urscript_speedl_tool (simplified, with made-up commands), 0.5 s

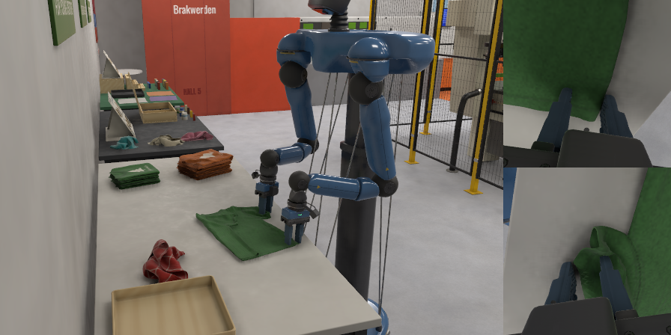R 55 783 1811, -8 99 -8, -68 -11 -73, 29. L 148 784 1545, -8 100 -5, 86 9 50, 35. Base. Camera 800, 0 31 95, 100 0 0

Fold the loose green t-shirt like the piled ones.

right: speedl(in_tool([0.001, 0.001, 0.009, 0.01, 0.00, 0.00]), a=5)
right: rq_move(175)
left: speedl(in_tool([0.000, -0.001, 0.004, 0.00, 0.00, 0.00]), a=5)
left: rq_move(161)
set_base([0.000, 0.000, 0.000])
